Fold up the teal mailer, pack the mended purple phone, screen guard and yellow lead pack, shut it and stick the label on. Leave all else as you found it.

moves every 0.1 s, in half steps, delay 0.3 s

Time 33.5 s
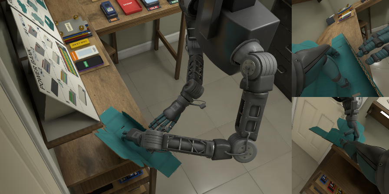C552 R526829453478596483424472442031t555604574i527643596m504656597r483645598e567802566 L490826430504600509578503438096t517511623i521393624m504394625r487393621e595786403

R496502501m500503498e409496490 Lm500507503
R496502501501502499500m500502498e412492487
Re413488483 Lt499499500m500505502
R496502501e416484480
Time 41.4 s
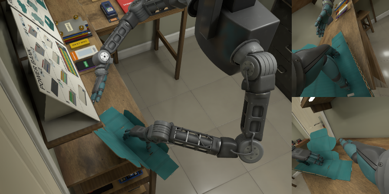C552 R456810473558557442430500429029t555604574i527643596m505653602r483645598e492770595 L492827431490599490578502437096t515511623i521393624m504393625r487393621e602786403

hold
R503500500e514522491
R504500499e529540484
Re535546478
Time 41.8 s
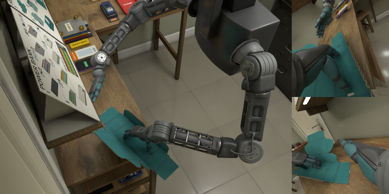C552 R454810473558556441429499430029t555604574i527643596m505653602r483645598e492771594 L492827431490599490578502437096t515512622i521393624m504392625r487393621e602786402

R503500500500498500500e535544475
Re536544471
Re538544467
R503502500e538542464
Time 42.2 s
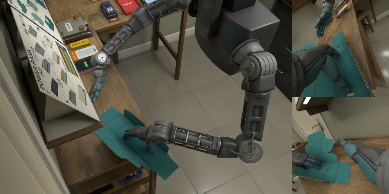C552 R454810473558556441429500430029t555604574i527643596m505653602r483645598e497778591 L492827431490599490578502437096t515512622i521393624m504393625r487393621e602786403

Re539540460 Lm500502501
Re536534457
Lt504497501
hold
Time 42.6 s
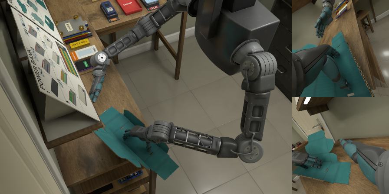C552 R454810473558556441429500430029t555604574i527643596m505653602r483645598e505787585 L492827431490599490578502437096t515512622i521393624m504393625r487393621e602786402

hold
hold
hold
hold
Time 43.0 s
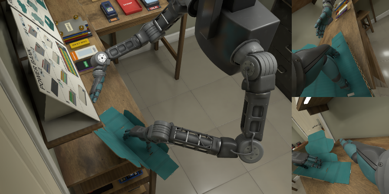C552 R454810473558556441429500430029t555604574i527643596m505653602r483645598e510791579 L492827431490599490578502437096t515512623i521393624m504393625r487393621e602786402

Lm500502500
Rt502499500i499500501
Rt521484506i498497503m500498501
Rt530454522i496492507m500494504r501497502
Rt514421536i496489509m499484506r503493504
Rt473402534i496490507m499484504r504489506 Lt503497500
Rt434406511m500486501r503493503
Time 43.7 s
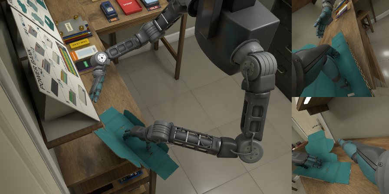C552 R454810473558556441429500430036t568595579i526641599m505651603r483644598e510791579 L492827431490599490578502437096t515511623i521393624m504393625r487393621e602786402

Rt444441496r502496501
Rt468472489r501497501 Lt505497501
Rt489490493 Lt504498501
Rt495496496
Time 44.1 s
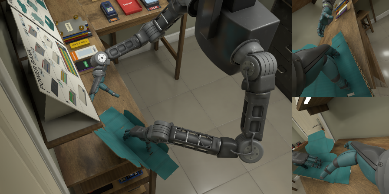C552 R454810473558556441429500430096t536481616i521630607m504632609r487633604e510791579 L492827430490599490578502437096t515511622i521393624m504393625r487393621e602786402

Rt497499498
R505512489t499500499
R518536459 Lt503496501
R530550437 Lt503497501
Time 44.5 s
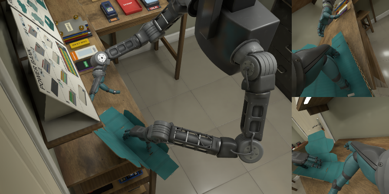C552 R454810473558556441429500430096t516464607i521630607m504630608r487631605e510791579 L492827431490599490578502437096t515512622i521393624m504394625r487393621e602786402

R537536441500498500500 Lm499501501
R539518454
R540508461
R536506468
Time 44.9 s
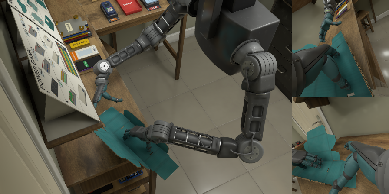C552 R458818463559555441429500429096t515464606i521630607m504630608r487631605e511793574 L492827431490599490578502437096t515511623i521393624m504394625r487393621e602786402

R521504484 Lm500500501
hold
hold
Rt500506506i500490508m500490508r500490508
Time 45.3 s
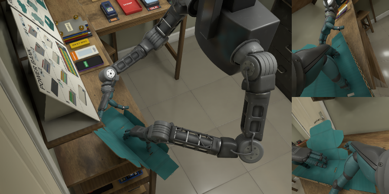C552 R466819455559556441430500429096t515464606i521630607m504630608r487631605e514795569 L492827431490599490578502437096t515511623i521393624m504394625r487393621e602786402

Rt500512510i500488510m500488510r500487510
Rt500507507i500488510m500488510r500488509 Lt503498500m500500499
R503502500t500496496i500502498m500487508r500488508
Rm500486507r500488507
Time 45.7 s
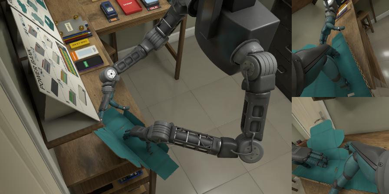C552 R466819455559556441430500429096t515466609i521625611m504625613r487625609e514795569 L492827431490599491578502437096t515511623i521393624m504394626r487393621e602786402

Rt499503501i500491504m500501498r500496503 Lt504497500
R504502501t499508505i500488507m500503497 Lt503496501
R506500503m500502498
R509502503t500504503i500492505m500498501r500499500 Lm500500501
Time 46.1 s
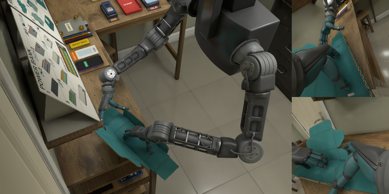C552 R466819455559556441429500429096t516465608i521624612m504610623r487610620e514795569 L492827431490599490578502437096t515511622i521393624m504393625r487393621e602786402

R511502503t501504502i500492504m500496502r500497501
R514502497t501506503i500492504m500496502r500496502
R518502490t500509504i500491504m500495502r500496502
R524502481t500509503i500492503m500495502r500497501
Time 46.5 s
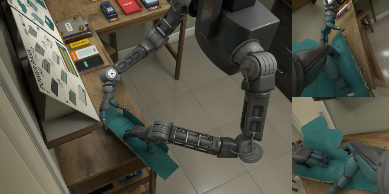C552 R467819455559556441429500429096t515475616i521613620m504613621r487610620e515795570 L492827431490599490578502437096t515512622i521393624m504394625r487393621e602786402

R526502478t500508503i500492503m500495502r500497500
R524502481t501506502i500493503m500496502r500497500
R514500488t501506503i500490504m500493502r500495500
R497500503t501511503i500488503m500492501r500493500
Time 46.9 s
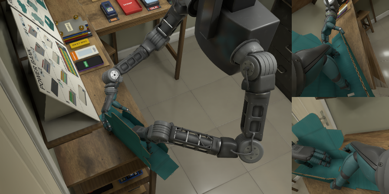C552 R470819453559556441429500429096t515485620i521605623m504607623r488606622e516796569 L492827431490599490578502437096t515512622i521393624m504394625r487393621e602786402

R475500526t501512503 Lm500499500r500499500
R462500536t500512503i500490502m500495501r500496500
R469502529499498499500t498511502i499491501m500494500r500497500
R487504510497496497500t498509502i500492501m500496500r500497500
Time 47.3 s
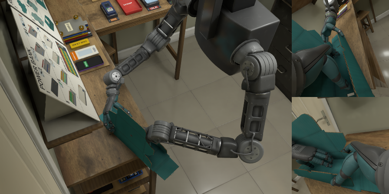C552 R471819452559556441430500429091t516492623i521598627m504599625r488599621e516796568 L492827431490599490578502437096t515511622i521393624m504393625r488393621e602786402

R496504501497494497500t498514503i500488498m500491499r500492500 Lt504497501m499500500
R496504501500494497500t498507502i500494500m500496500r500495500
R497506500500494497500t499500499i500501500m500502500r500502500
R500508500497494497500t499496498i499502501m500507500r500507500
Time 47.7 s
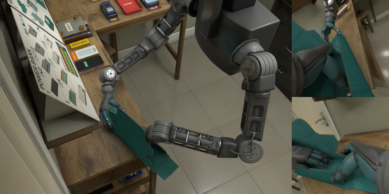C552 R466819456561554442431500427079t517498625i521592627m504593626r488594621e514795569 L492827431490599490578502437096t515511622i521393624m504392625r488392621e602786402

R500508500497494497500t498495499i499502501m500507500r500508500
R500506500497494497500t498500500i500500501m500503500r500503500 Lm500501500
R499504499497494497500t499499500i500502500m500503500r500503500
R500506500497494497500t498493498i500511496m500511499r500511499 Lt503497500
